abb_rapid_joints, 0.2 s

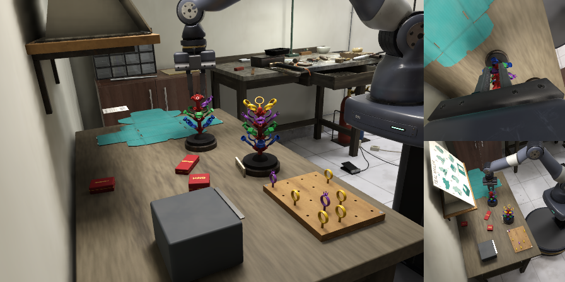R joints 30 51 62 1 67 -97, 549 -277 943, 1 2 -100, -92 40 0, 21. Torso joints 521. Base. Camera 918 552 1151, -41 -84 -36, -89 46 -6
MoveAbsJ [30.0,51.3,62.1,1.1,66.6,-96.9], vmax, fine, tool0;
g_MoveTo 21.1;
Set_torso [521.4];
Set_base [0.0,0.0,0.0];

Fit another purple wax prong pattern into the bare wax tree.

MoveAbsJ [29.6,51.6,62.2,1.1,66.2,-96.6], vmax, fine, tool0;
g_MoveTo 20.2;
